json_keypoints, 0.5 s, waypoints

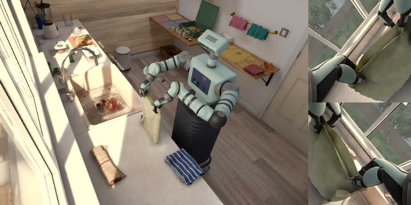R 482 -99 1168, 7 3 -100, 99 16 7, 0, tips 13 32 106, 19 41 105, 7 41 106. L 485 73 1169, 6 -3 -100, -98 19 -7, 0, tips 12 -33 106, 17 -42 105, 5 -40 105. Base. Camera 1006 820 2063, -41 -62 -67, -86 51 6
{"right": {"points": [474.1, -102.1, 1287.9, 472.0, -100.7, 1167.5, 491.7, -97.5, 1168.9], "thumb": [13.1, 31.9, 105.5], "index": [18.6, 40.7, 105.1], "middle": [7.0, 41.4, 106.5]}, "left": {"points": [477.0, 75.6, 1288.3, 474.7, 74.4, 1167.9, 494.3, 70.7, 1169.3], "thumb": [12.0, -33.0, 105.5], "index": [17.1, -41.7, 105.3], "middle": [4.6, -40.4, 105.2]}, "base": [0.0, 0.0, 0.000]}

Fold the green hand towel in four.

{"right": {"points": [507.1, -103.4, 1333.5, 519.6, -101.5, 1213.7, 539.0, -98.3, 1217.5], "thumb": [15.2, 56.7, 94.7], "index": [15.9, 26.8, 98.4], "middle": [4.4, 32.2, 101.5]}, "left": {"points": [510.0, 75.9, 1332.8, 522.1, 73.9, 1213.0, 541.4, 70.1, 1216.7], "thumb": [15.1, -57.6, 94.9], "index": [16.2, -26.6, 98.7], "middle": [4.4, -34.4, 101.9]}}
